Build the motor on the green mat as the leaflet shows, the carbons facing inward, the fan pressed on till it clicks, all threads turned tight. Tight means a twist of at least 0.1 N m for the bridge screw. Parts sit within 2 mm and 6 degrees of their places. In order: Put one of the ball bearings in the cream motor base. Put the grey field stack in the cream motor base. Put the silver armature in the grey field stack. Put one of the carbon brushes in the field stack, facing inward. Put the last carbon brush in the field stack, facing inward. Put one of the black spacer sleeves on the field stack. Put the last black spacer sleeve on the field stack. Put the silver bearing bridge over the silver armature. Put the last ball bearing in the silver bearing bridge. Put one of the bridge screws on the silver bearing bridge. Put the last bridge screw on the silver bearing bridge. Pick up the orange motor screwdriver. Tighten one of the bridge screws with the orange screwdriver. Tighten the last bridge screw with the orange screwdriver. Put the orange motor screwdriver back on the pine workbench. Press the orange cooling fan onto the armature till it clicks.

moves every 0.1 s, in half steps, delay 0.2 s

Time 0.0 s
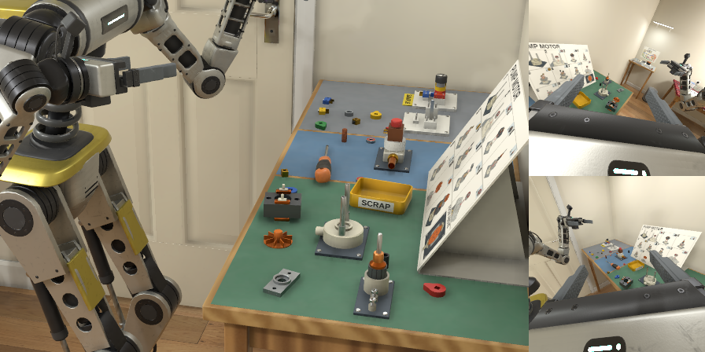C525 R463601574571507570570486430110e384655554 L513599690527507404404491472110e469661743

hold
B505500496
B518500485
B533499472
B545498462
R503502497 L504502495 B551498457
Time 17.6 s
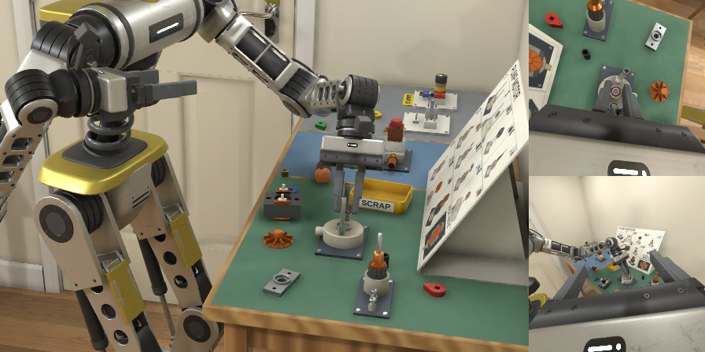C525 R475601555582507556557486419110e394655550 L544673588489582444402499519021e527650683

L497508500
L500510500
L500510500
L500510500
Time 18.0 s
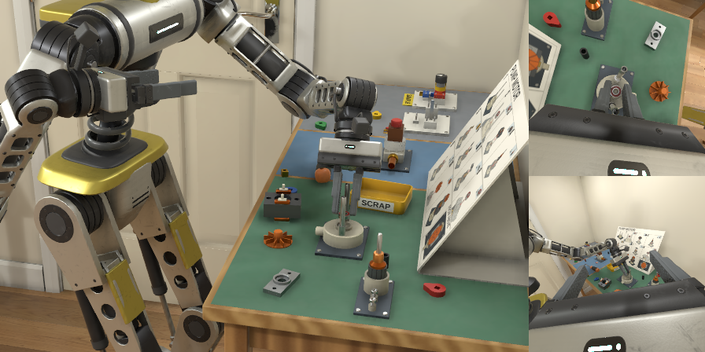C525 R475601555582507556557487419110e394655550 L543674588489582444402500519021e527651684

L500510500
L500510500
L500510500
L500508500
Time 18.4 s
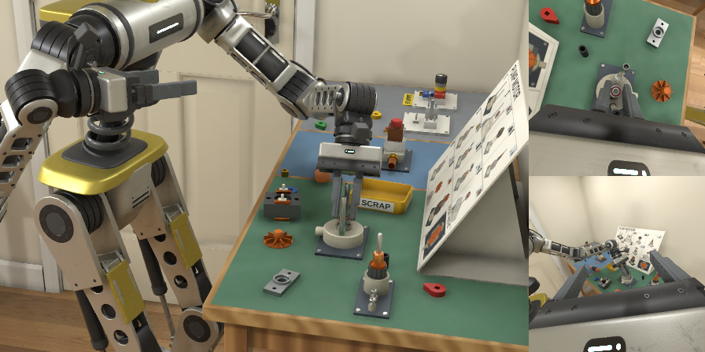C525 R475601555582507556557487419110e394655550 L543676588489582444402500519021e526652684

L500508500
L500508500
hold
hold
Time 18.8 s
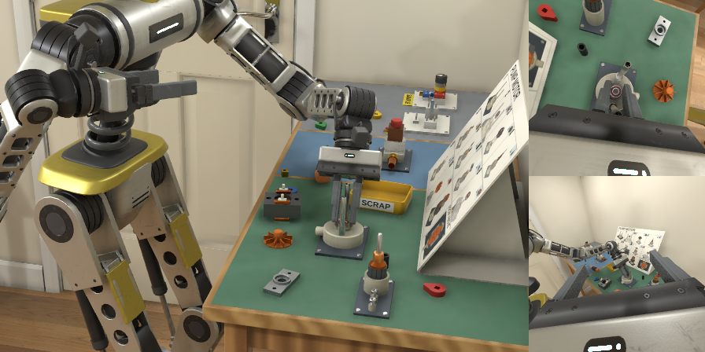C525 R475601555582507556557486419110e394655550 L543678588489582444402500519021e526652685

L500502500500500500510
L500500500
hold
L498498499
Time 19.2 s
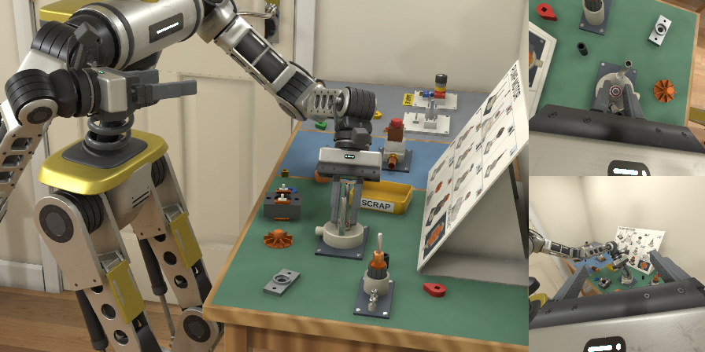C525 R475601555582507556557486419110e394655550 L543678588489582443402500519030e526652685

L500494500
L500488500
L500482500
L500478500500500500522
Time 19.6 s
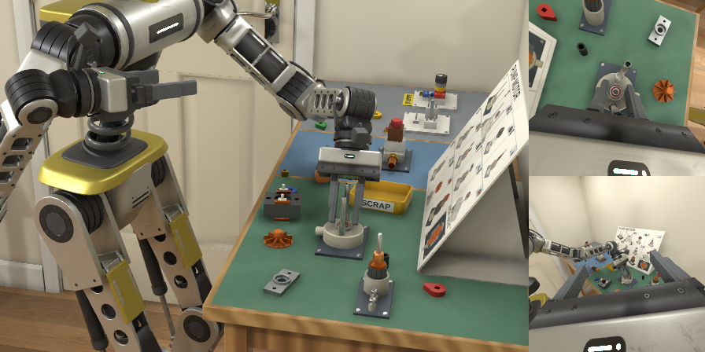C525 R475601555582507556557487419110e394655550 L543677588489582444402500519031e526652685

L500476500e502496494
L500476500
L500482500
L501486498
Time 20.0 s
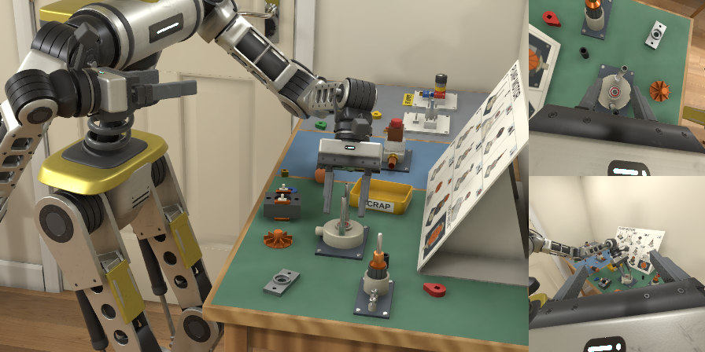C525 R475601555582507556557486419110e394655550 L543672588489582444402500519053e527651684

hold
L500498500
hold
hold
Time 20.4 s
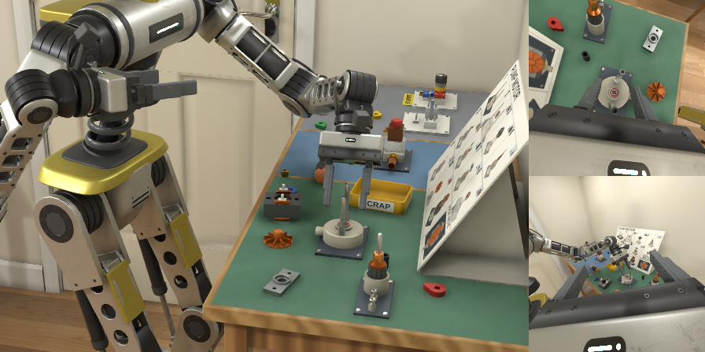C525 R475601555582507556557486419110e394655550 L543670588489582444402500519053e527650683

L506488502500498500513
L511474506500496500526
L511456519500494500500
L505448532500494500513
L477458548500494500500
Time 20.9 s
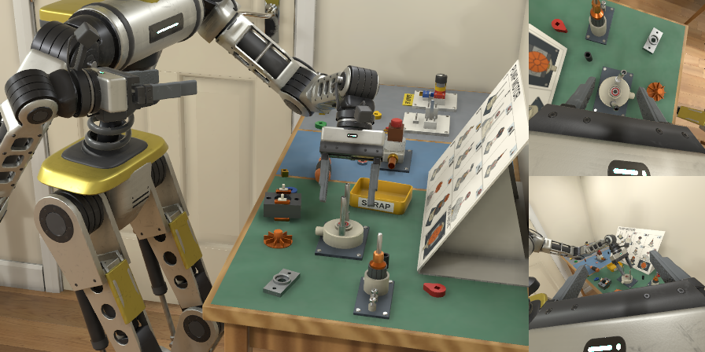C525 R475601555582507556557487419110e394655550 L545666589490582443401500517079e529648684

L443478557500492500514e488524550
L424496559500492500500e477534551
L421508557500492500505e474532551
L422520552502492501500e470532550
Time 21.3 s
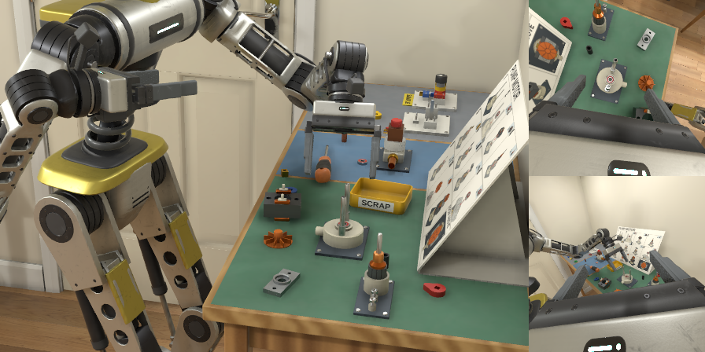C525 R475601555582507556557487419110e394655550 L535659602494582443401501511106e528652694

L425530548502494501500e464532548
L441538535500494500500
L461544523
L480538512500498503500
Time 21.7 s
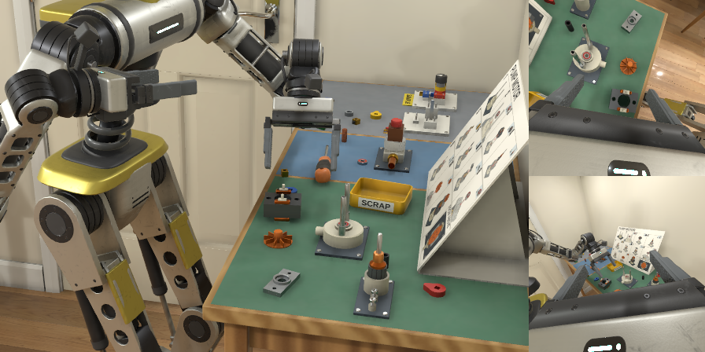C525 R475601555582507556557486419110e394655550 L521663612498582442400501506110e520658705

L495528503
L500516500
L500508500
hold
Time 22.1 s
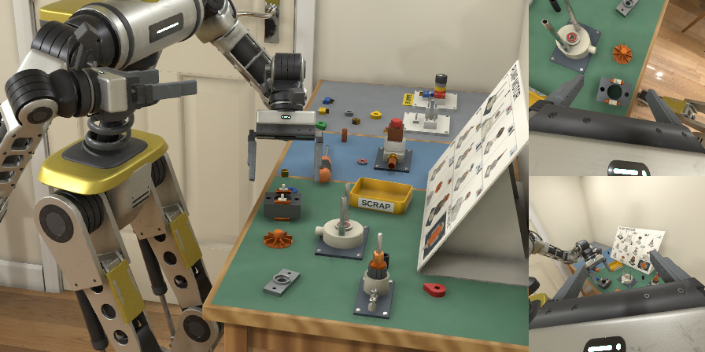C525 R475601555582507556557486419110e394655550 L517671614498582442400500504110e517660709

hold
hold
L500510500501502498474
L499524502501504498500
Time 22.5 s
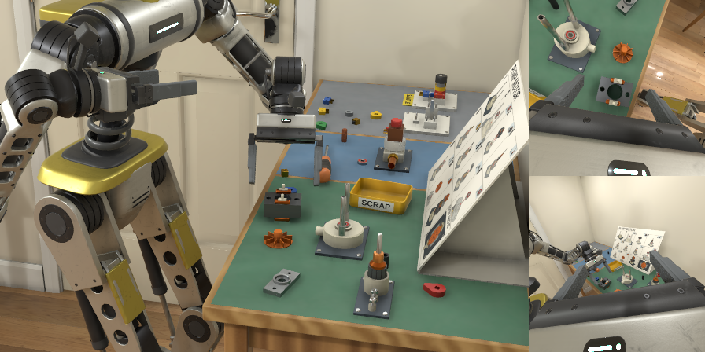C525 R475601555582507556557487419110e394655550 L517671614498582442400500504107e516661709

L497538503
L497546503
L500540500
L501530498
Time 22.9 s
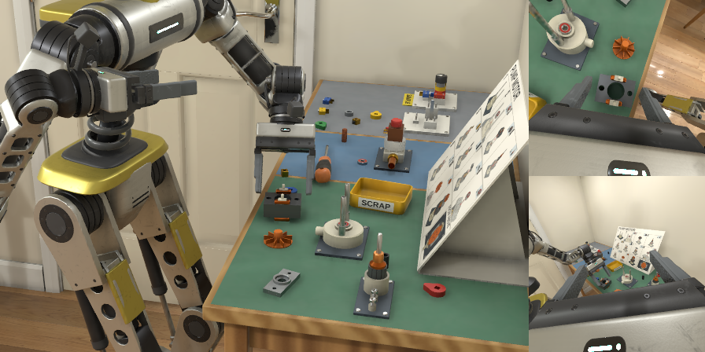C525 R475601555582507556557487419110e394655550 L516679614497582443400500506084e514662712

L500520500
hold
L500502500
hold
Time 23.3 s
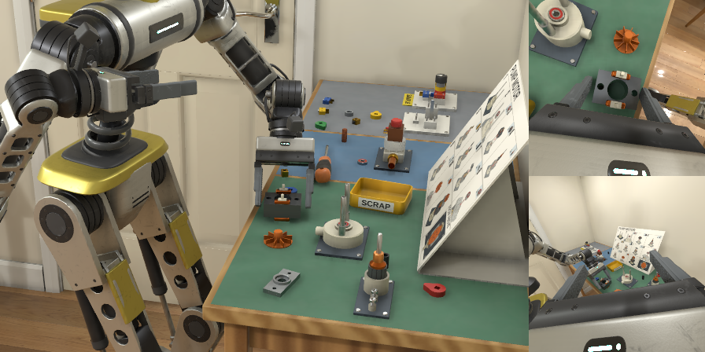C525 R475601555582507556557486419110e394655550 L517683614497582443400500506084e512663713

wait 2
L500500500500500500460
L500500500500500500460
L500500500500500500460
L500500500500500500490
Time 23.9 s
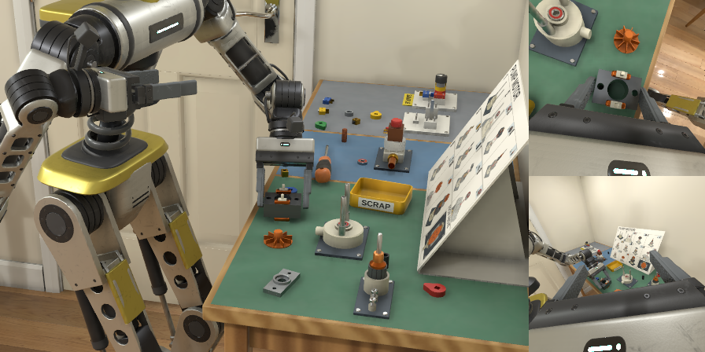C525 R475601555582507556557486419110e394655550 L516684614497582443400500506070e512663713

L500492500500500500490
L500476500500500500490
L500460497498496499500
L500452500498490499500
L499446502499482502500
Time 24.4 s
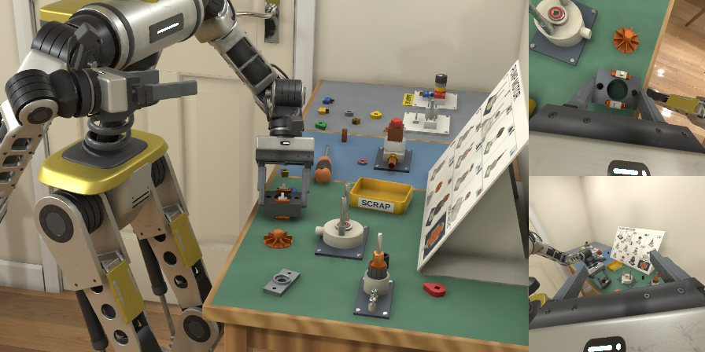C525 R475601555582507556557487419110e394655550 L517680614498582443400501504070e514662712

L497446500499472502500
L496450499498468499500
L494452498498468499500
L494452495500468500500e517494454
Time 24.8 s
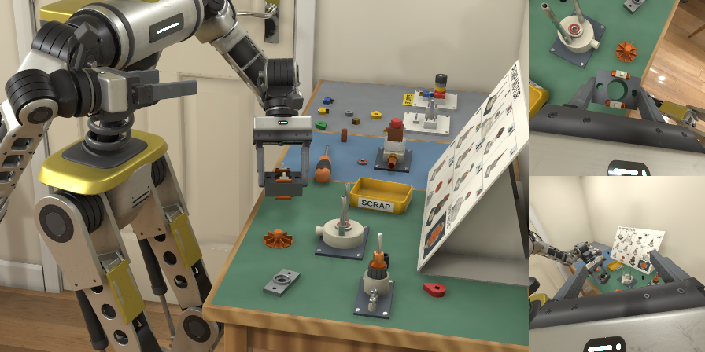C525 R475601555582507556557487419110e394655550 L516669614509582444401500485070e515662706

L495452493500468500500e530482450
L500454487500468500500e536474446
L505460481500468500500e535468441
L515464476500468500500e531466443
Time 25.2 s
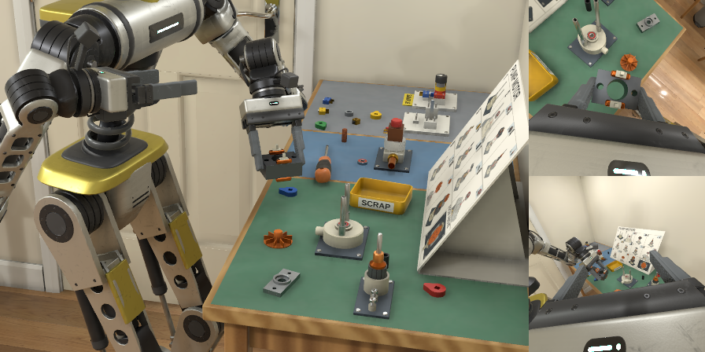C525 R475601555582507556557487419110e394655550 L515660613521582447407501464070e520659695

L521470474499468502500e529464449
L528478471499468502500e527462455
L531484471498468499500e523462459
L534486471498468499500e520462462
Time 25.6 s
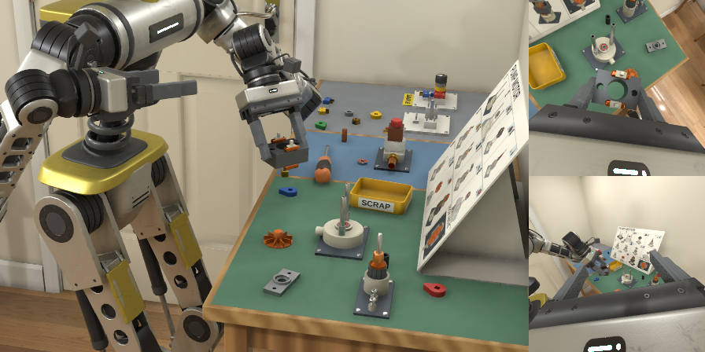C525 R475601555582507556557487419110e394655550 L519653607533582454419500442070e526651683

L537488473500468500500e518462465
L539492475500468500500e515462469
L537494476498468499500e514462470
L537494476498468499500e514462473
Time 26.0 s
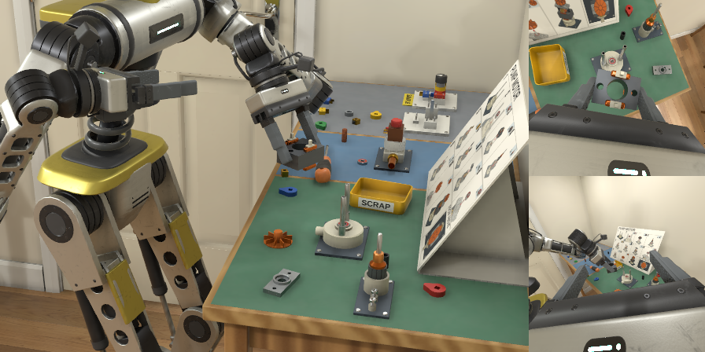C525 R475601555582507556556487419110e394655550 L527651601544582464436500423070e530643675

L537496476500468500500e510462469
L537498476500468500500e507462469
L536500478498468499500e505464471
L535504479498470499500e504466473
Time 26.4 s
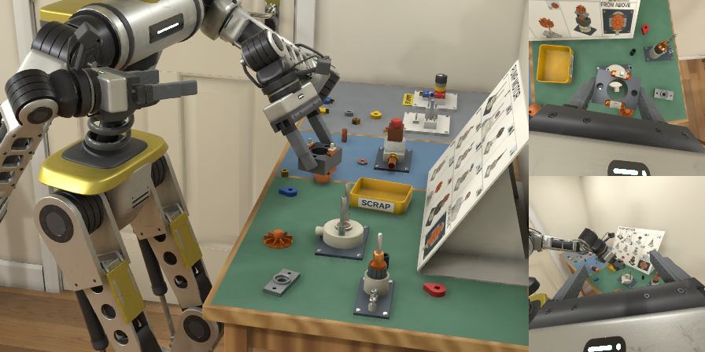C525 R475601555583507556556487419110e394655550 L537651595552582478460500408070e533635669

L535510479500474500500e502470476
L528514484500482500500e503474484
L513518490498492499500e504484495
L503516497e503494503
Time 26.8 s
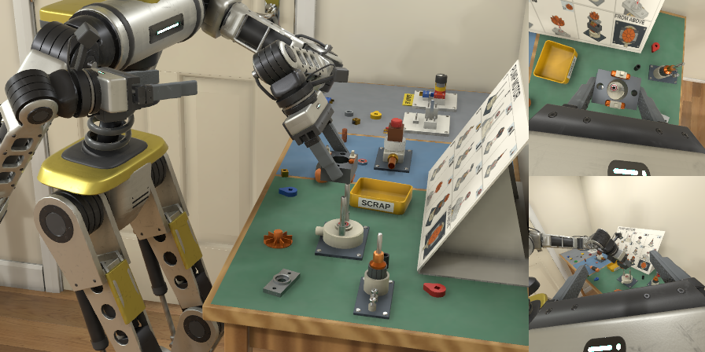C525 R475601555582507556556487419110e394655550 L544654590556582488479500402070e533628664

L500508500500500500500e505492504
L499502502e506488502
Le506486502
hold
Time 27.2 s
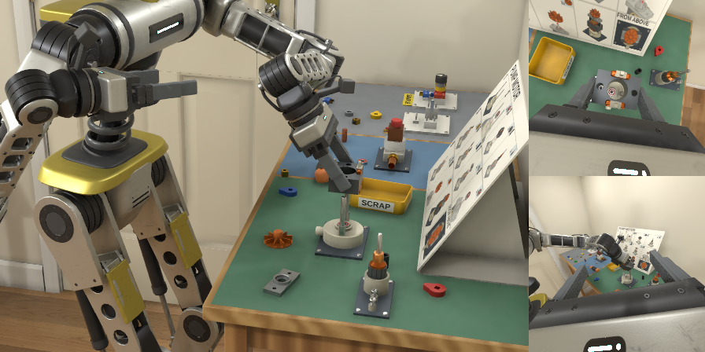C525 R475601555582507556557487419110e394655550 L545657590556582488480500402070e534626664

hold
hold
hold
L499498502
L500500503501500498500e504490501
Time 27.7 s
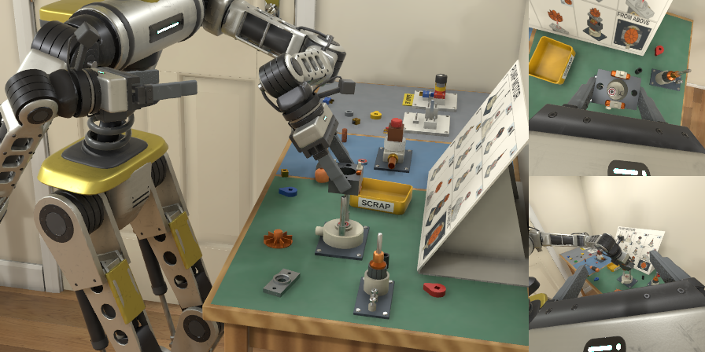C525 R475601555582507556557487419110e394655550 L545657590556582488480500402070e534625664

L502502501e506484499
L500504500e504486501
L498506499e504486501
L500506500e505490504
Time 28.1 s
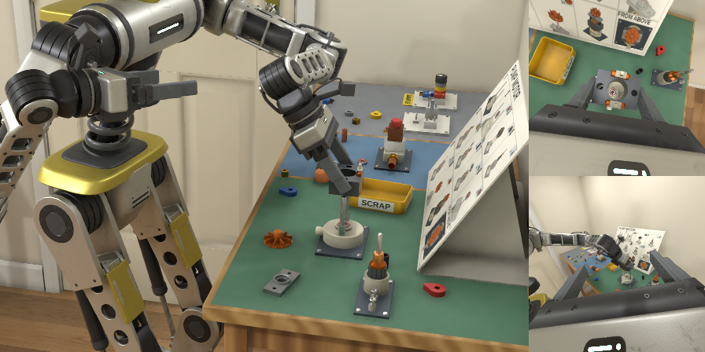C525 R475601555582507556557487419110e394655550 L545659590556582489480501402070e535623664

L499508502e503494503
L499506502e503490500
L500506500e503488500
L500506500e503488500
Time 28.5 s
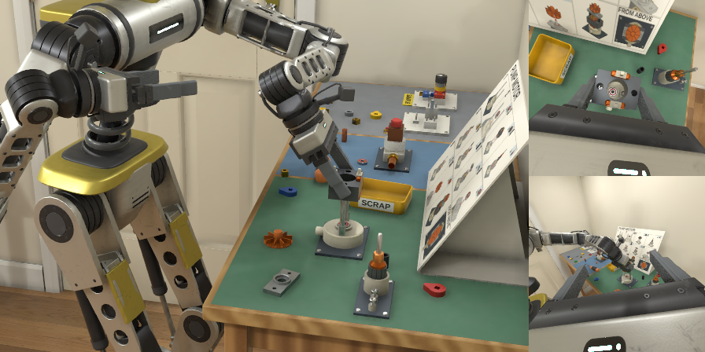C525 R475601555582507556557487419110e394655550 L545661590556582489480501402070e536621665

L499508502e503488500
L499506502e503490500
L500506500e501492498
L500506500
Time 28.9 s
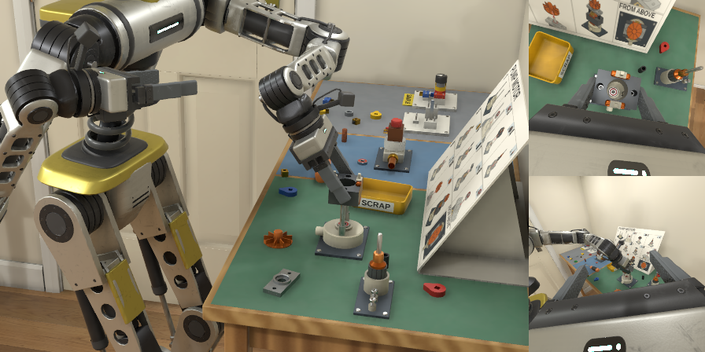C525 R475601555582507556557487419110e394655550 L545663590556582489480501402070e537619665

L499506502
L499508502
L500508500
L500508500
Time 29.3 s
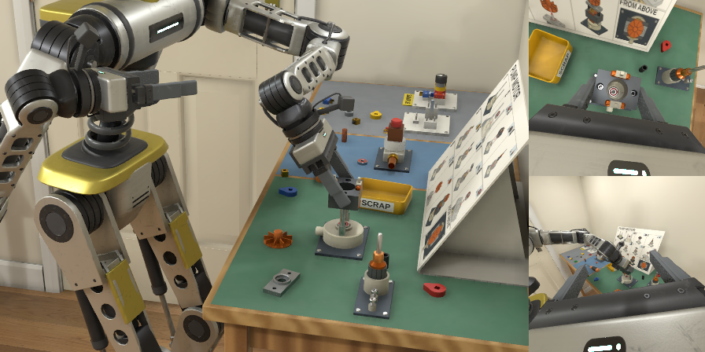C525 R475601555582507556557487419110e394655550 L545666590556582489480501402070e536619665

L500508500
L500506500
L500506500
L500508500
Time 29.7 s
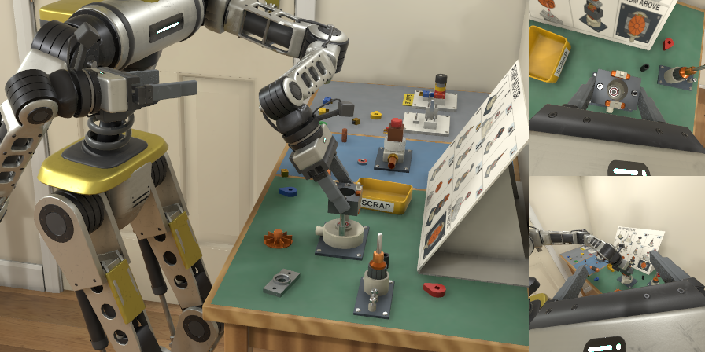C525 R475601555582507556557487419110e394655550 L545668590556582489480501402070e536621665

L499508502
L499508502
L500506500
L500506500
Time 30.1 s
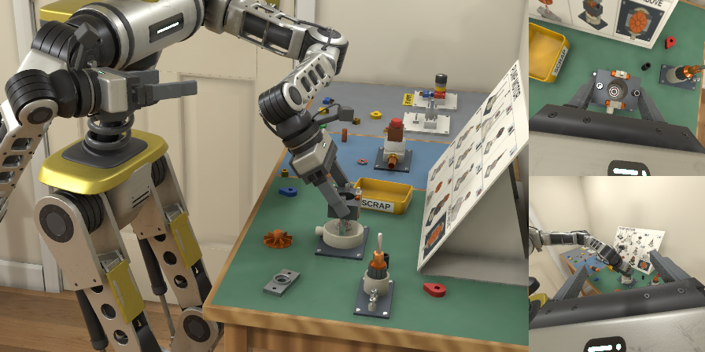C525 R475601555582507556557487419110e394655550 L545670590556582489480501402070e536622665

L500506500
L500508500
L500506500
L500506500
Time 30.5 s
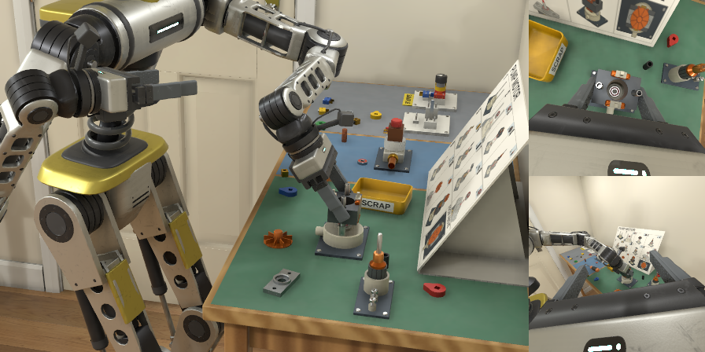C525 R475601555582507556557487419110e394655550 L545673590556582489480501402070e536623665

L499504502
L499502502
hold
hold
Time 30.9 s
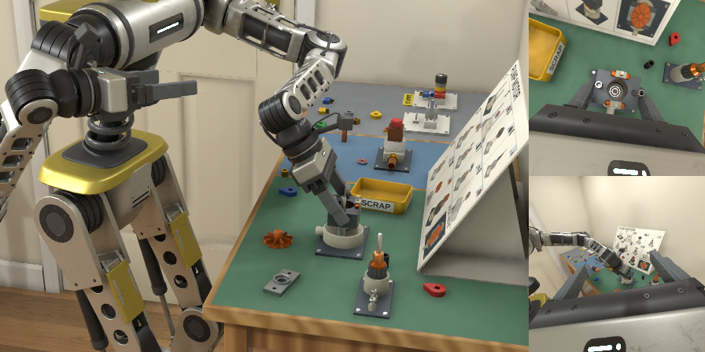C525 R475601555582507556557487419110e394655550 L545674590556582489480500402070e535624665

L500500500500498500510
L500500500500498500508
hold
L500498500
L500488500
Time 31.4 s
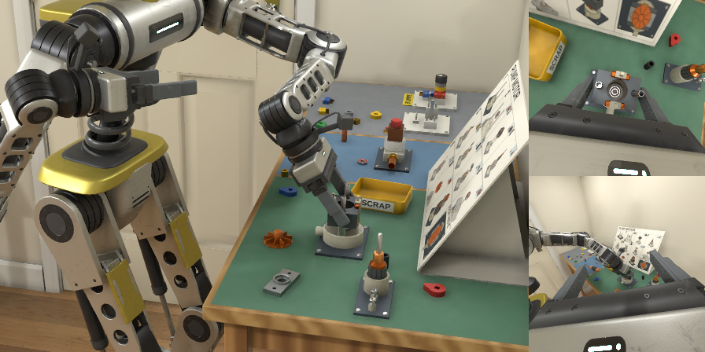C525 R475601555582507556557486419110e394655550 L545673590556582489481500402078e535624665

L500476500
L500464500
L500452500500500500522
L500448500
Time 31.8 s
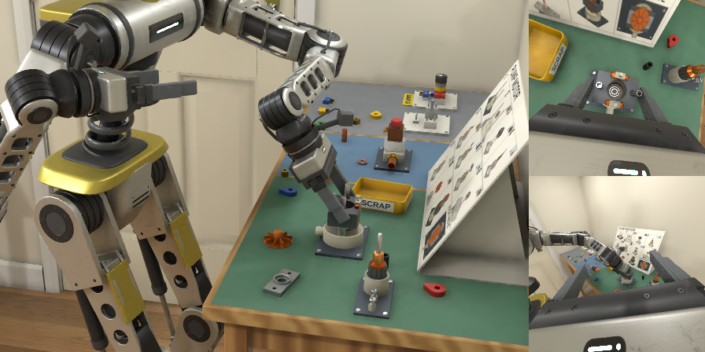C525 R475601555582507556557487419110e394655550 L545669590556582489480500402078e536621665

L500448500
L500460500
L500472500
L500486500
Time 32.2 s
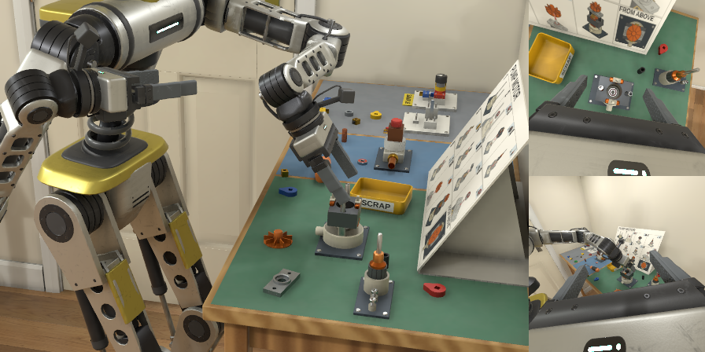C525 R475601555582507556557487419110e394655550 L545659590556582489480500402100e537616664

hold
hold
hold
L504498485501508498485
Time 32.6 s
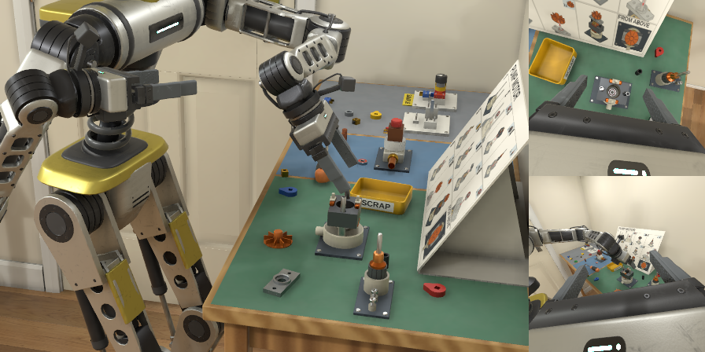C525 R475601555582507556557487419110e394655550 L545656590556582489480501402100e537615664

L508496468500516497469
L512492453500524497500
L514488444498530496485
L514486442498532496500
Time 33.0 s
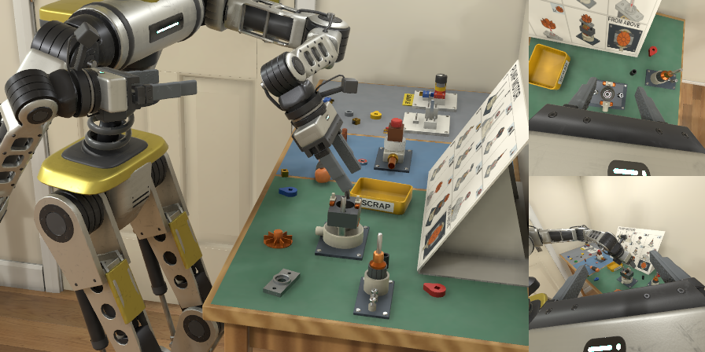C525 R475601555582507556557486419110e394655550 L547655584556581483470501405069e536614662

L514486442498532496485
L515484440497534497500
L514484442495534496497
L514486442495532496500
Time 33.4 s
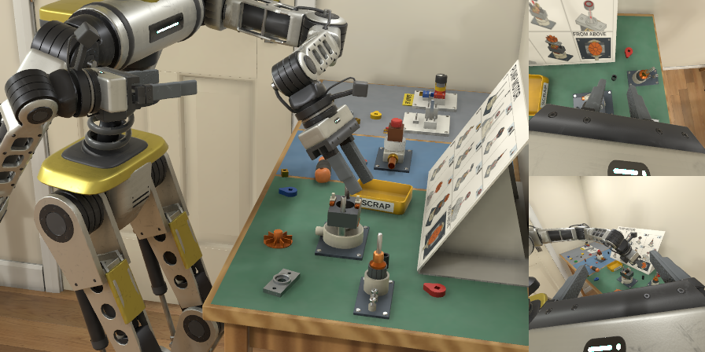C525 R475601555582507556556486419110e394655550 L550652570552579468447501415039e535611659

L512488440497532497500
L512490440497534497500
L511494442495534496500
L513504446495528496500
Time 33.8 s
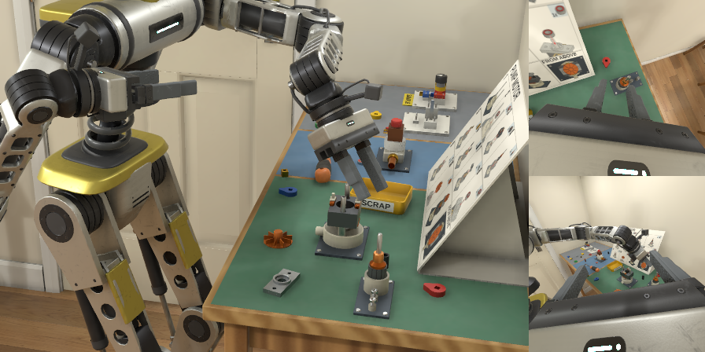C525 R475601555582507556556487419110e394655550 L553649556542577453425501434036e532610654

L512518453497522497500
L505526471498514499500
L500526490
L500518500
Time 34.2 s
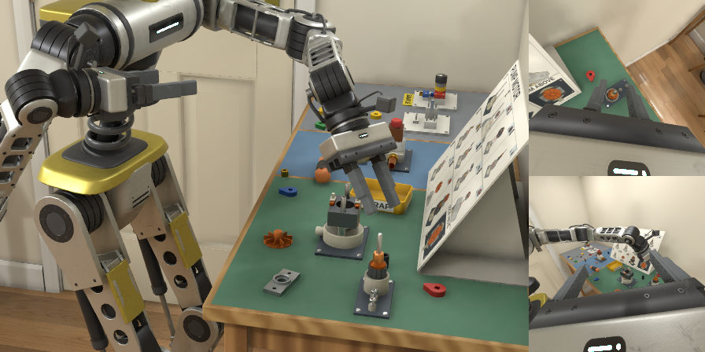C525 R475601555582507556556487419110e394655550 L555653547536576446416501445036e528612649

L500510500
L500504500
hold
hold
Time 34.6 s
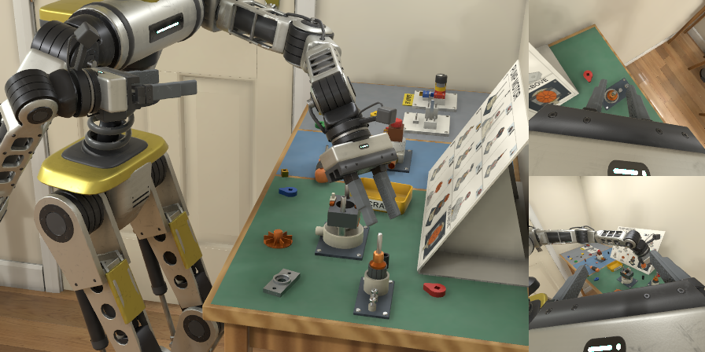C525 R475601555582507556557487419110e394655550 L555655547536576446416501445036e528613649

L500510500499502502488
L500522500
L502532501
L500536500
L498534499
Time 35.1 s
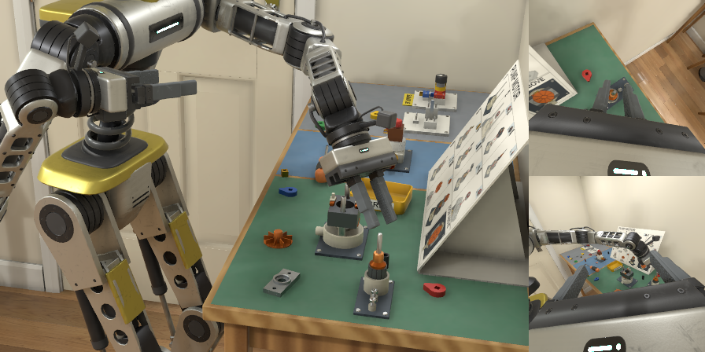C525 R475601555582507556557487419110e394655550 L555659547535576445416500446024e527616649

L500526500
L500516500
hold
L500502500
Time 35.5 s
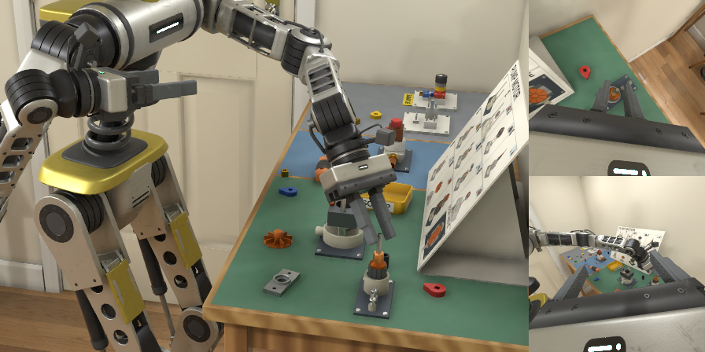C525 R475601555582507556557487419110e394655550 L555665547536575445416500446024e526619649

hold
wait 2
L500500500500500500476
hold
hold
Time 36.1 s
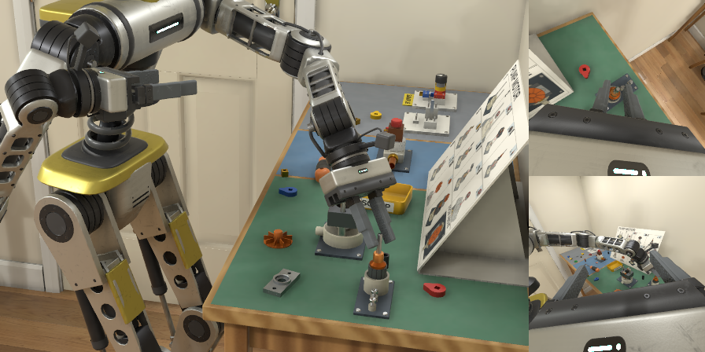C525 R475601555582507556557487419110e394655550 L555665547535575445416500446024e526619649

hold
L500492500
L500478500
L500458500
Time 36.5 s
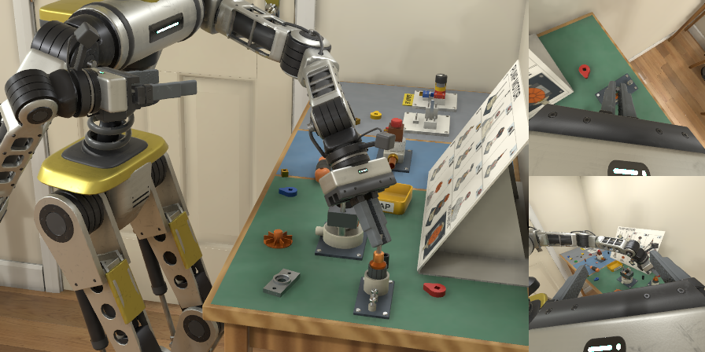C525 R475601555582507556557487419110e394655550 L555665547535576445416500446007e526619649

L500444500
L499432504
L496426512
L493424531
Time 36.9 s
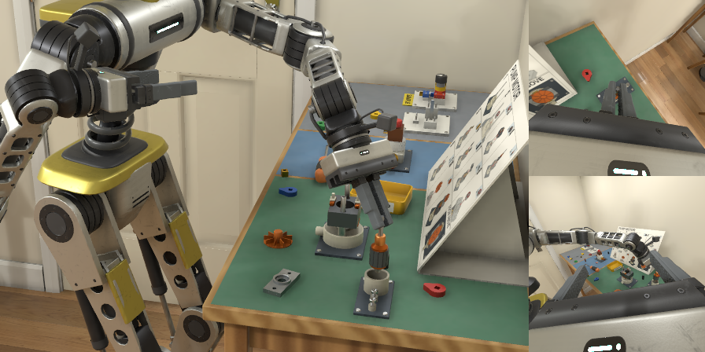C525 R475601555582507556557487419110e394655550 L555652548535576445416500446007e528613650

L487430554
L482442573500498500500
L479458586
L477472592
